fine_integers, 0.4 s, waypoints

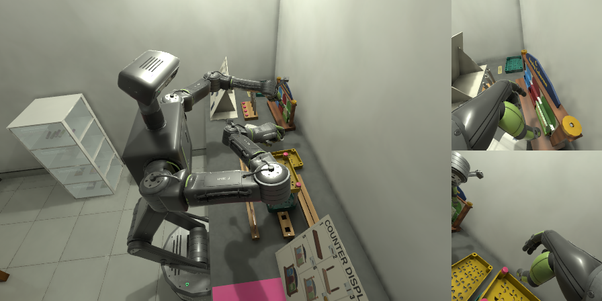R 458 73 280, 53 14 -83, 81 21 55, 39, tips 15 20 124, 23 74 125, 7 74 125, -10 40 66, -21 39 59. L 615 518 172, 51 2 -86, 4 -100 0, 52, tips 15 -1 124, 15 -93 125, 6 -43 74, -10 -41 65, -22 -40 59. Base. Camera 237 -625 925, 1 72 -69, 99 -9 -8
45777,7313,28039,16523,21476,6445,3924,1462,1987,12403,2339,7403,12516,662,7417,12541,-1001,4000,6589,-2110,3887,5937,61454,51841,17174,-30194,-603,-8374,5169,1494,-140,12436,1483,-9270,12507,611,-4347,7410,-1032,-4108,6517,-2156,-4019,5854,0,0,0

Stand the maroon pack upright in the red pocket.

45853,7293,28015,16530,21471,6439,3936,1473,1974,12402,2337,7407,12514,659,7422,12538,-1015,3956,6527,-2094,3903,5857,61190,51913,17399,-30211,-601,-8349,5230,1498,-142,12434,1489,-9263,12504,613,-4376,7335,-1033,-4005,6593,-2114,-3968,5896,3,2,1
